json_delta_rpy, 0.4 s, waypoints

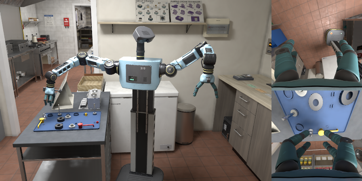R 253 -695 164, 5 -15 -99, 96 27 1, 36, tips 19 -26 131, 19 26 131, -19 26 131, -19 -26 131. L 345 479 367, 0 0 -100, 0 -100 0, 112, tips 19 66 131, 19 -66 131, -19 -66 131, -19 66 131. Base. Camera 1726 352 820, -93 -21 -31, -23 97 1

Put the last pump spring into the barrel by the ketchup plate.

{"right": {"position": {"x": -17.3, "y": -91.0, "z": -67.3}, "rotation": {"roll": -5.1, "pitch": -1.0, "yaw": -4.4}, "thumb": {"thumb_x": 0.0, "thumb_y": 0.2, "thumb_z": 0.0}, "index": {"index_x": 0.0, "index_y": 0.8, "index_z": -0.4}, "middle": {"middle_x": 0.0, "middle_y": -0.7, "middle_z": -0.2}, "ring": {"ring_x": 0.0, "ring_y": 0.4, "ring_z": 0.3}}, "left": {"position": {"x": 0.3, "y": -1.3, "z": 0.4}}, "base": {"forward": -0.1, "left": -0.2, "turn_left": 0.0}}
